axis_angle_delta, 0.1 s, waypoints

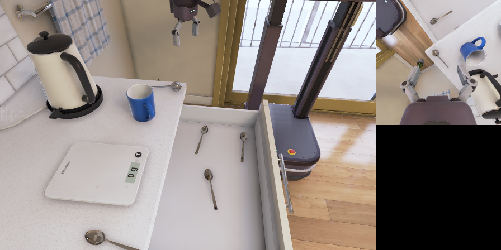R 554 -559 1128, 0 1 -100, 85 -52 0, 70. Camera 1169 -467 1415, -70 -10 -71, -14 99 -1

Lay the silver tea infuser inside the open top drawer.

position: -1.7 -4.2 0.0; rotation: -0.02 -0.01 1.00 13.5
